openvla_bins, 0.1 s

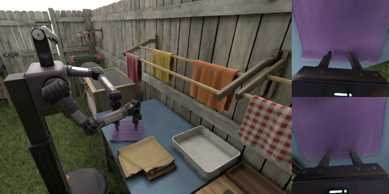R -77 244 1257, 2 90 44, 0 -44 90, 56. L -230 247 1256, 1 90 44, 1 44 -90, 56. Base. Camera 811, -1 -90 -44

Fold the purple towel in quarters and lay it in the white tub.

128 131 129 127 128 128 130 128 131 129 128 128 128 129 128 128 128
